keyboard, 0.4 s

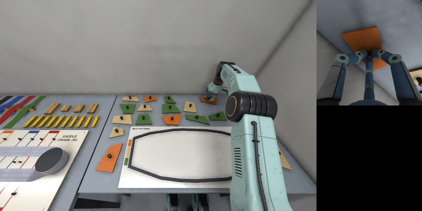R 387 534 593, 3 99 11, -92 7 -38, 13, tips 0 -15 147, 12 8 147, -13 8 147. Base. Head 0 46. Camera 562, 0 72 70, 100 0 0

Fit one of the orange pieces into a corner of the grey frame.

> r16 s1 x13 thumb 0 8 -5 index -11 -7 -8 middle 11 -6 -8
